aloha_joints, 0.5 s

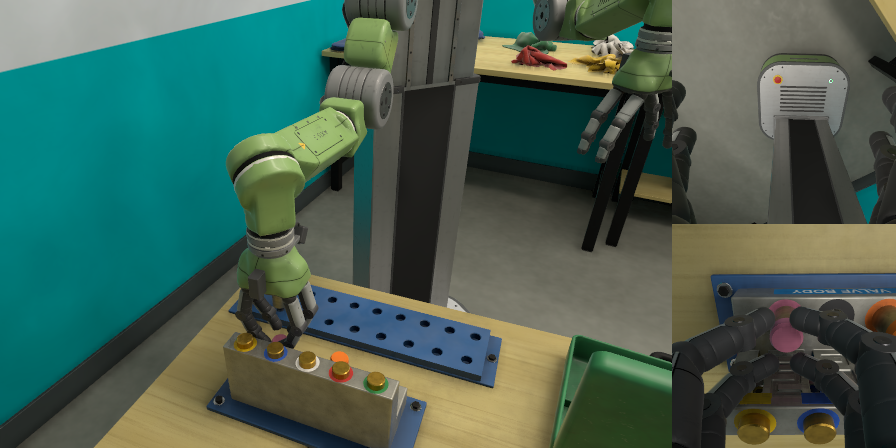R joints 46 7 15 73 140 118 48, 378 -506 92, 0 0 -100, 69 72 0, 9, tips 19 -13 146, 18 12 146, -18 12 146, -18 -12 146. L joints -18 -46 87 74 114 154 -138, 375 102 283, 0 0 -100, 0 -100 0, 126, tips 18 74 147, 18 -74 147, -18 -74 147, -18 74 147. Torso joints 791. Base. Camera 904 -635 595, -79 33 -51, 39 92 -1
[-0.311, -0.805, 1.522, 1.293, 1.998, 2.694, -2.403, 1.00, 0.018, 0.074, 0.147, 0.018, -0.074, 0.147, -0.018, -0.074, 0.147, -0.018, 0.074, 0.147, 0.804, 0.129, 0.264, 1.282, 2.447, 2.059, 0.838, 0.07, 0.019, -0.013, 0.146, 0.018, 0.012, 0.146, -0.018, 0.012, 0.146, -0.018, -0.012, 0.146, 0.791, 0.000, 0.000, 0.000]

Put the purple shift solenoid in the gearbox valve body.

[-0.311, -0.803, 1.522, 1.291, 1.998, 2.694, -2.403, 1.00, 0.018, 0.074, 0.147, 0.018, -0.074, 0.147, -0.018, -0.074, 0.147, -0.018, 0.074, 0.147, 0.936, -0.187, 0.432, 1.575, 2.309, 2.286, 0.590, 0.14, 0.019, -0.017, 0.147, 0.018, 0.017, 0.146, -0.018, 0.017, 0.147, -0.018, -0.017, 0.147, 0.791, 0.000, 0.000, 0.000]
